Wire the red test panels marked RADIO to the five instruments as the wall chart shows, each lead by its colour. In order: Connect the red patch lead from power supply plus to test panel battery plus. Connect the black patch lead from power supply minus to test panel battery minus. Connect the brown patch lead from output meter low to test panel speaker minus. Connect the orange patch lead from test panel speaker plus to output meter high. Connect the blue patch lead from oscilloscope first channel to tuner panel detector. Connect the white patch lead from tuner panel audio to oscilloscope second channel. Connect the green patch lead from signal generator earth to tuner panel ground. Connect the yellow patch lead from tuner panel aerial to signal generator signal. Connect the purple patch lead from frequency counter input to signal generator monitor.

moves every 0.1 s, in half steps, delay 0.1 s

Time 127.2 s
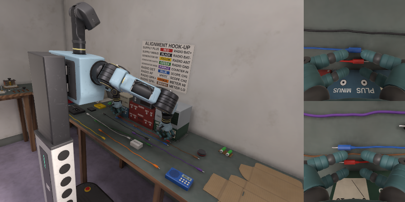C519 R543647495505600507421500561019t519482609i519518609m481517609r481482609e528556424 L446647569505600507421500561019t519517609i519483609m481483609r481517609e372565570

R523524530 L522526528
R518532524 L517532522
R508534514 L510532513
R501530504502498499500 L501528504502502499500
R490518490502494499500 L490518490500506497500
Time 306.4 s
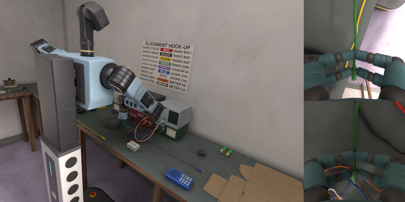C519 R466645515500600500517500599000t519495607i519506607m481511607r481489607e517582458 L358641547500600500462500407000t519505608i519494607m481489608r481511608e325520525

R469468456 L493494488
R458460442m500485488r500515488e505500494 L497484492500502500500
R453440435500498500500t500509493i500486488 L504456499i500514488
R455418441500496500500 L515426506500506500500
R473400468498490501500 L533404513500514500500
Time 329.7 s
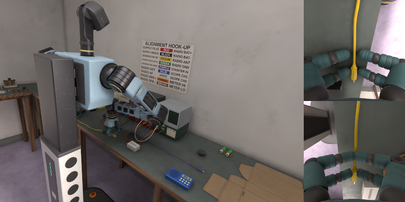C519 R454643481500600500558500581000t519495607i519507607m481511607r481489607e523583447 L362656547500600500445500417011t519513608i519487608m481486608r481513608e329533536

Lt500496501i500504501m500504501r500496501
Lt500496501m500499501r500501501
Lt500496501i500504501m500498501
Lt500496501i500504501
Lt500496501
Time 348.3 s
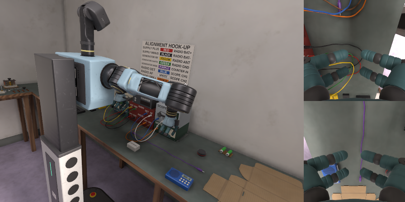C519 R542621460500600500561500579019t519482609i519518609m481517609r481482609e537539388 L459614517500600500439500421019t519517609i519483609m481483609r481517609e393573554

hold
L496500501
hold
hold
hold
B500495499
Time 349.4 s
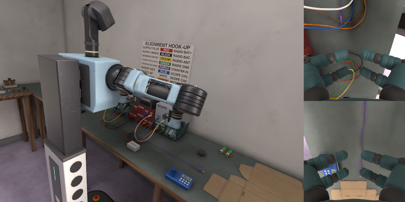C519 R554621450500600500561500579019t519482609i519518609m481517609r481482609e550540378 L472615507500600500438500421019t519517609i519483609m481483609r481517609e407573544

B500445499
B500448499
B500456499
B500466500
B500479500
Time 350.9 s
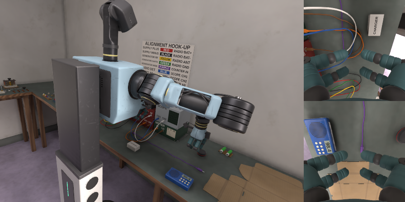C519 R576621433500600500562500579019t519482609i519518609m481517609r481482609e571540361 L494614491500600500438500421019t519517609i519483609m481483609r481517609e428572528

hold
R504512502
R509526505
R517546509
R523560513
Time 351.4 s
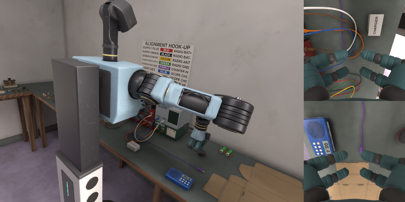C519 R578625434500600500562500579019t519482609i519518609m481517609r481482609e572541363 L494614491500600500438500421019t519517609i519483609m481483609r481517609e428572528

R525576513
R525586513502498499500
R520584510
R513576507
R505560504
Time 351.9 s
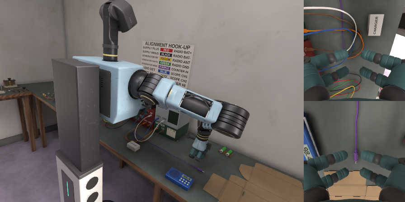C519 R583643437499600500561501579019t519482609i519518609m481517609r481482609e574549370 L494614491500600500438500421019t519517609i519483609m481483609r481517609e428572528

R501544502
R499526498
hold
hold
hold
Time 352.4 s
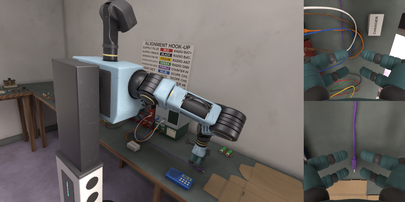C519 R583648436500600500561500579019t519482609i519518609m481517609r481482609e574552372 L494614491500600500438500421019t519517609i519483609m481483609r481517609e428572528

hold
R496510501
R496524501
R496536501
R497540500
R497536500
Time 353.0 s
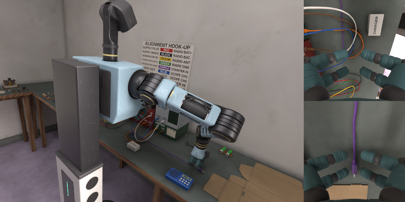C519 R583654437500600500561500579019t519482609i519518609m481517609r481482609e574555374 L494614491500600500438500421019t519517609i519483609m481483609r481517609e428572528

R497528500
R497516500
Rm500500501
R497510500499500498500i500500501r500500501
hold
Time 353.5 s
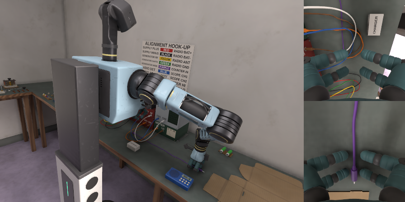C519 R583656437500600500561500579018t519483608i519517608m481517608r481483608e574556375 L494614490500600500438500421019t519517609i519483609m481483609r481517609e428572527

hold
Ri500501502m500501502r500500502
Rt500504501i500496501m500496501r500504501
hold
Rt500504501i500496501m500496501r500504501
Rt500504501i500496501m500496501r500504501
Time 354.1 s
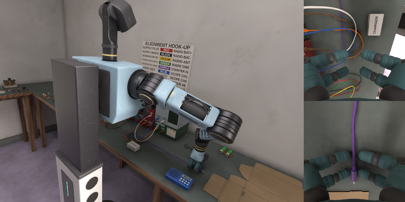C519 R583656437501600500561500579011t519487608i519513608m481513608r481486608e574556375 L494615491500600500438500421019t519517609i519483609m481483609r481517609e428572528

Rt500504501i500496501m500496501r500504501
Rt500504501i500496501m500501501r500499501
Rt500504501i500496501
Rt500504501i500496501
Rt500504501i500496501
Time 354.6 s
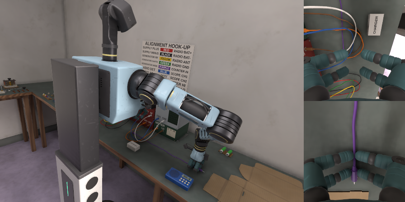C519 R583656437501600500561500579000t519492608i519508608m481513608r481487608e574556375 L494614491500600500438500421019t519517609i519483609m481483609r481517609e428572528

Rt500500501i500500501
Rt500502498i500495497m500495497r500505497
Rt500506495i500490493m500489493r500511493
Rt500509493i500487489m500486490r500514490
hold
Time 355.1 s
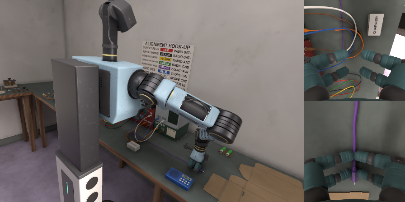C519 R583656437500600500561500579000t519494607i519507607m481511607r481489607e574557375 L494615491500600500438500421019t519517609i519483609m481483609r481517609e428572528

R498498497t500507495i500488491m500488492r500512492
R498484497
R499468498
R499450498
R497446500t500507495m500488491r500512491
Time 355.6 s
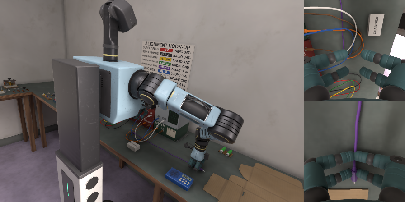C519 R583652437500600500561500579000t519494607i519506607m481511607r481489607e574555373 L494614491500600500438500421019t519517609i519483609m481483609r481517609e428573528

R497452500
R497466500
hold
Rr500513491
hold
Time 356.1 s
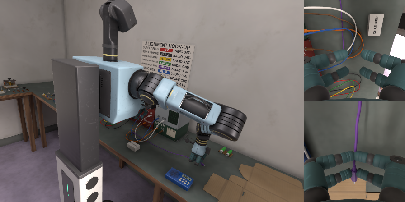C519 R583646437500600500561500579000t519494607i519506607m481511607r481489607e574552371 L494614491500600500438500421019t519517609i519483609m481483609r481517609e428572528

hold
R509494498 L511500494
R520490497 L527502486500498500500
R535486496500498500500 L550504476
R548482493501496502500 L568506470500496500500
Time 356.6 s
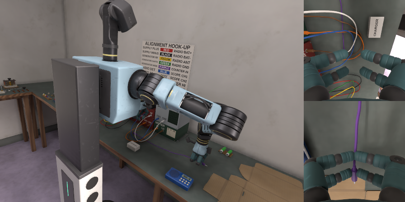C519 R586645436500600500561500579000t519494607i519506607m481511607r481489607e574551371 L498615489500600500439500421019t519517609i519483609m481483609r481517609e433573526

R566480484501494502500 L586508464
R582480472500494500500 L595510462502496499500
R593484453 L591510465502496499500
R599490438 L584512471
R599494428 L574512478500496497500
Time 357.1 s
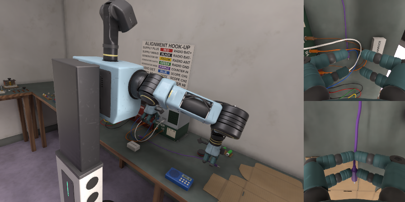C519 R605641428499600500558500581000t519494607i519506607m481511607r481489607e574548369 L518617481499600500441499419019t519517609i519483609m481483609r481517609e451574518

R599494426 L568512480
R598494424 L568512483
R596496425 L567518481500498497500
R587496433 L562540485
R571496445 L551566488500498497500
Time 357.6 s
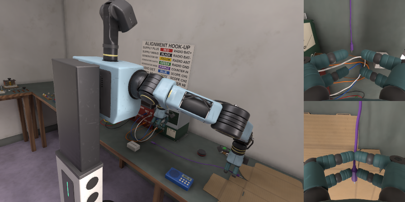C519 R626641413499600500558500581000t519494607i519506607m481511607r481489607e574548369 L533623478499600500443499418019t519517609i519483609m481483609r481517609e462572509

R540498467 L534592491500498497500e519514462
R513498487 L515604496e508522468
R496498501e504496505 L502602499e500524474
R491496505 L496590501
R491496505 L494570499
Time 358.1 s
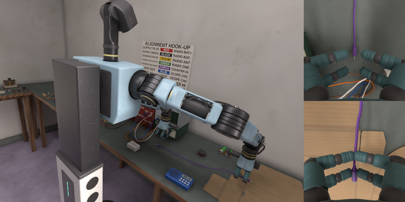C519 R629641411500600500558500582000t519494607i519506607m481511607r481489607e575549370 L536641477499600500443500418019t519517609i519483609m481483609r481517609e465576503

R492498503 L497552500
L497530500
L497514500
hold
hold
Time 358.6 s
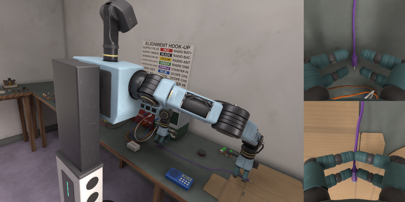C519 R628641411500600500558500581000t519494607i519506607m481511607r481489607e575548370 L536648477500600500443500418019t519517609i519483609m481483609r481517609e464578500

hold
L503510498500496500500
L508522494499494498500
L508536494499494498500
L505540496
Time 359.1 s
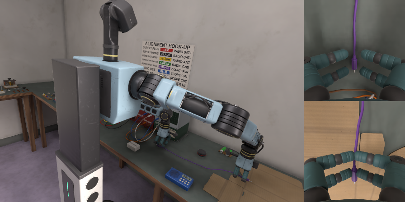C519 R628641411500600500558500581000t519495607i519506607m481511607r481489607e575548370 L538652476500600500446500416019t519517609i519483609m481483609r481517609e465579498

L502538499
L499530498
hold
hold
Lt500501501i500499501r500501501
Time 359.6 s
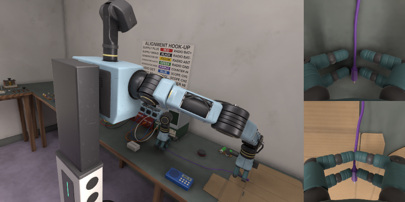C519 R628641411500600500558500581000t519495607i519506607m481511607r481489607e575548370 L538656476500600500446500416018t519517608i519483608m481483608r481517608e466580495

Lm500499501
hold
Lm500499502r500501502
Lt500496501i500504501m500504501r500496501
hold
Lt500496501
Lt500496501i500504501m500504501r500496501
Rm500487491 Lt500496501i500504501m500504501r500496501
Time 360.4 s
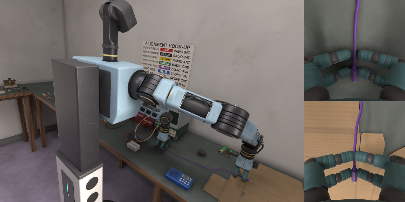C519 R628641411500600500558500581000t519494607i519506607m481511607r481489607e575548370 L538656476501600500446500416009t519512608i519487608m481487608r481513608e466580495

Lt500496501i500504501m500499501r500501501
Ri500488490 Lt500496501i500504501
Lt500496501i500504501
L496508501t500496501i500504501
Lt500496501i500504501
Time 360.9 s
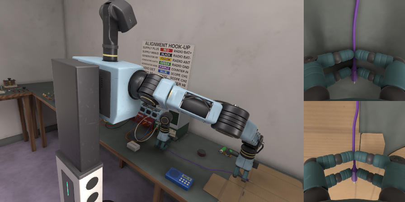C519 R628641411500600500558500581000t519494607i519506607m481511608r481489608e575548370 L538656476501600499446500416000t519506609i519492609m481487608r481513608e466580495

Lt500499499i500502498m500502499r500498499
L496510501501498502500t500495496i500508494m500509495r500492495
Lt500492493i500513490m500514491r500487491
Li500514490m500514491r500486491
L496500501t500492494
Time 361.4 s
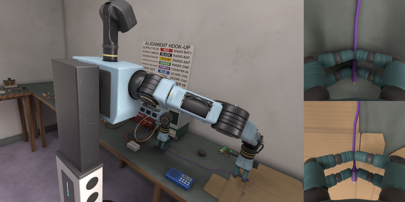C519 R628641411500600500558500581000t519494607i519506607m481511608r481489608e575548370 L538656476501600500446500416000t519505607i519494607m481489607r481511607e466580495

L496486501m500512492r500488492
L496468501
L497450500m500512491
L496446501
L497454500
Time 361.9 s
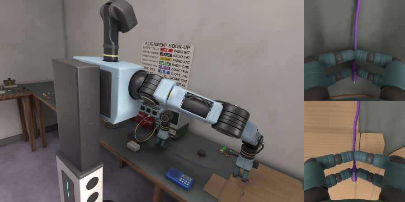C519 R628641411500600500558500581000t519494607i519506607m481511608r481489608e575548370 L538649476501600500446500416000t519506608i519494607m481489607r481511607e465579498

L497468500
L497482500
hold
hold
Rt500508494
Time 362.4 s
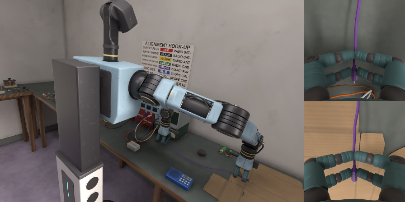C519 R628641411500600500558500581000t519494607i519506607m481511608r481489608e575548370 L538646476500600500446500416000t519506608i519494607m481489607r481511607e465578499

L497498500
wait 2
R497484500 L497482500e505488506
R497468500 L497462500
R496446498 L496434498
R491432492 L494414495
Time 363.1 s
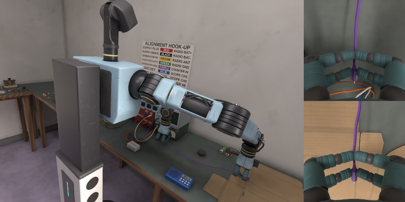C519 R628637411500600500558500581000t519494607i519506607m481511608r481489608e574546368 L538641476500600500446500416000t519506608i519494607m481489607r481511607e465576501

R480418478 L484398482
R468412459501498502500 L472394471
R457424445 L465408459
R452440438 L462432454
R456462446 L465458459
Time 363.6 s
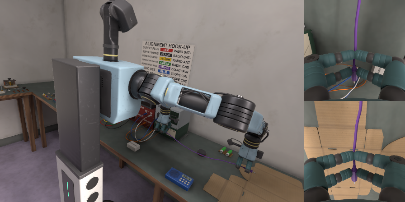C519 R622621403500600500557499582000t519494607i519506607m481511608r481489608e568536357 L533621470501600500446501416000t519506608i519494607m481489607r481511607e465573505

R464478457 L470476468e501498502
R478488474 L481488482
hold
hold
hold
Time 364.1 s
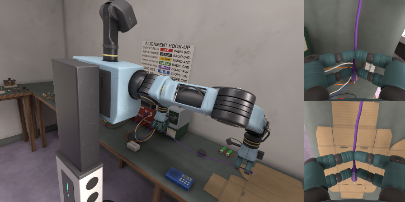C519 R618619398500600500557500582000t519494607i519506607m481511608r481489608e564531352 L530618466500600500446500416000t519506608i519494607m481489607r481511607e465573506

hold
B500501500
B500508500
B499521500
L494498502 B499536500
B499549501
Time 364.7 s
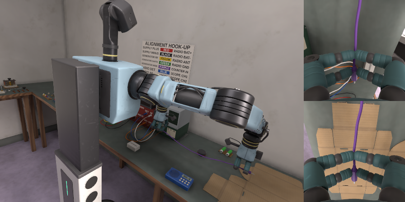C519 R613619401499600501557500582000t519494607i519506607m481511608r481489608e558531357 L524619470500600500446500416000t519506608i519494607m481489607r481511607e458573511

B499557501
R494496502 B498561500
B499560500
B499554500
B499544501
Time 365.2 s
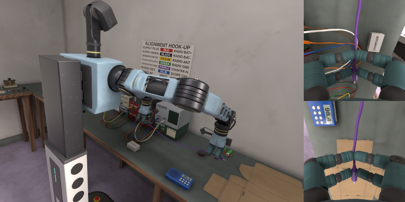C519 R589618419500600500557500582000t519494607i519506607m481511608r481489608e534531375 L501618487500600500446500416000t519506608i519494607m481489607r481511607e434573528

B499531501
B500516500
hold
hold
hold
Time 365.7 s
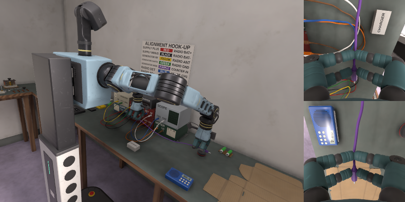C519 R581619425499600500557500582000t519494607i519506607m481511608r481489608e527531380 L492618494500600500447500416000t519506608i519494607m481489607r481511607e427573533

hold
hold
hold
hold
hold
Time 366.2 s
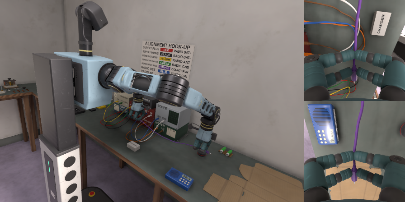C519 R580618426500600500557500582000t519494607i519506607m481511608r481489608e527531380 L492618494500600500447500415000t519506608i519494607m481489607r481511607e427573533

hold
hold
Rm500487490
hold
hold
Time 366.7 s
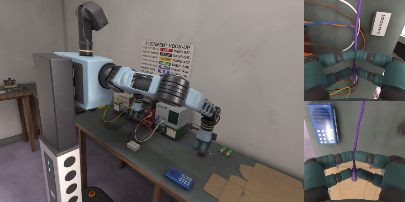C519 R581619425499600500557500582000t519494607i519506607m481511608r481489608e527531380 L492618494500600500447500416000t519506608i519494607m481489607r481511607e427573533

hold
hold
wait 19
R483492511500496500500t500509493i500487489m500486489r500514489 L489496506500506500500t500491493i500513489m500514490r500486490
R467486526500490500500i500486488m500485488r500515488 L481490515500510500500t500490492i500514488m500514488r500486488
R447478543499484498500 L471486525500518500500m500515488r500485488
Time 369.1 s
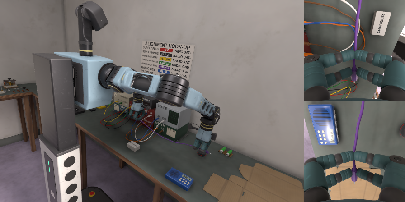C519 R579618427499600500555500583000t519494607i519506607m481510608r481489608e527531380 L491618494500600500444500417000t519505608i519494607m481489607r481510607e426573534

R432472555499480498500 L463482531500522500500
R416468568500474500500i500486488 L455480537501528502500
R407464576500470500500 L452476542501532502500e467478548
R401462581500468500500 L449474545501534502500e466464557
R400460583500468500500 L447474546501534502500e463462557
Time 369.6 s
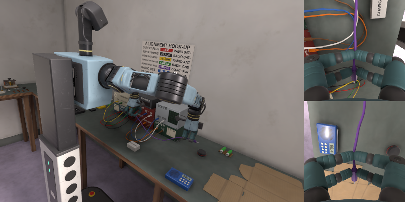C519 R562611441501600500539500592000t519494607i519506607m481510608r481489608e526529379 L483614502500600500429501429000t519505608i519494607m481489607r481510607e419570544

R398462584500468500500 L445474547501536502500
R398460584500468500500 L448474548501536502500
R398460584500468500500 L448474548500536503500
R398460584500468500500 L448474548502534503500e453466541
R398462584500468500500 L445474547502534503500e450456543
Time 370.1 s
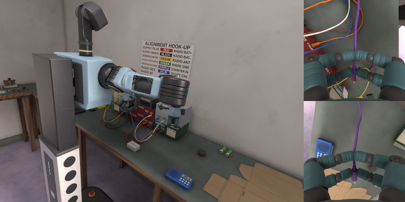C519 R540602461502600499515500599000t519494608i519506607m481510608r481489608e531534384 L471608513500600501412501452000t519505608i519494607m481489607r481510607e409565554

R398462584500468500500 L445476547501534502500e448454540
R400460583500468500500 L447474546500536503500
R400460583500468500500 L447476546500536503500
R400460583500468500500e539552619 L447474546501536502500
R399462585500468500500e533548634 L447474546501534502500
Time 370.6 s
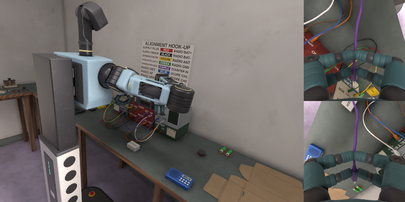C519 R521595476503600500494500600000t519494608i519506607m481510608r481489608e540545403 L462603522500600502404501474000t519505608i519494607m481489607r481510607e397557561

R399462585500468500500t500510492m500485487e523538644 L447476549501536502500
R399466585502468499500e509530652 L447478549501536502500
R399470588502466499500e502504650 L449484552501538502500
R401476591502464499500e492478647 L450492553501540502500
R405486593502460499500e480474641 L456504557503542500500
